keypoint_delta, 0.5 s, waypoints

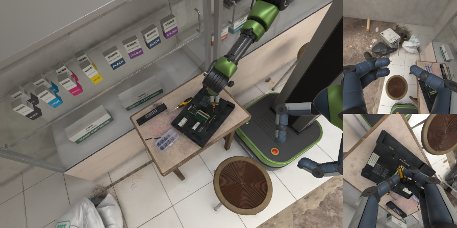R 59 795 483, 1 100 -5, 0 -5 -100, 0, tips 0 -7 144, 12 13 146, -12 5 146. L 149 373 95, -65 64 -40, -52 -1 85, 38, tips 0 28 129, 12 -27 130, -12 -27 130. Camera 1608, -16 87 46, 98 18 0

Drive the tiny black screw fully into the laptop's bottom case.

R509501496510500494472501521t500513494i500484494m500494498 L500500500502500496497500504t500500500i500500500m500500500
